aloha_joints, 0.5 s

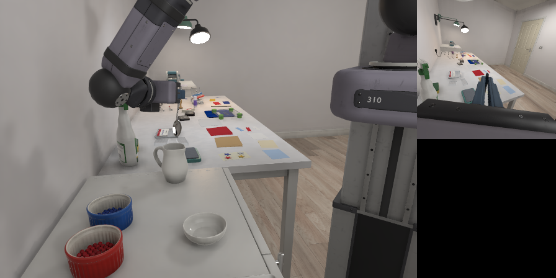R joints 56 67 74 -71 92 -37, 83 -500 238, -94 -29 -17, -29 96 -1, 8. Torso joints 880. Camera 627 27 338, -75 -59 -29, -61 79 -2
[0.983, 1.171, 1.290, -1.239, 1.613, -0.639, 0.06, 0.880]

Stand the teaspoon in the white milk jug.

[0.963, 1.325, 1.165, -1.223, 1.614, -0.608, 0.00, 0.880]
